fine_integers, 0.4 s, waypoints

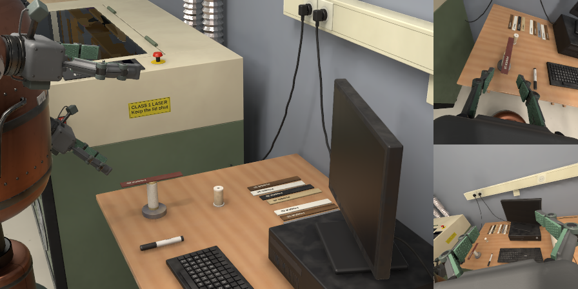R 474 -103 681, 54 81 -25, 83 -56 -2, 138. L 128 392 203, 55 45 -70, 63 -78 0, 62. Camera 983 -1059 994, -30 86 -41, 95 31 -3
47395,-10337,68114,-18639,-9775,-14324,13800,12798,39186,20335,-25297,-8885,-10578,6213

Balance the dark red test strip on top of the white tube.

47424,-10296,68110,-18647,-9782,-14313,13797,12645,39000,20532,-25278,-8891,-10604,6214
